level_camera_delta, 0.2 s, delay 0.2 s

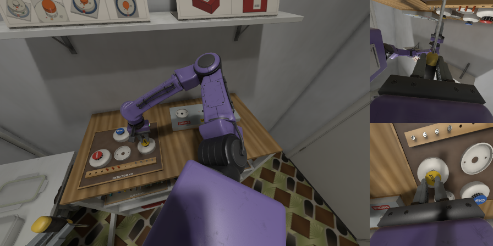R -215 554 366, 1 100 0, -98 1 -21, 20. L -344 452 10, 46 6 89, -89 0 46, 29. Base. Head -62 49. Camera 646, 0 76 66, 100 0 0

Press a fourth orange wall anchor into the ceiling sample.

R407500423500499501500 L500500500500500500471 B500500500
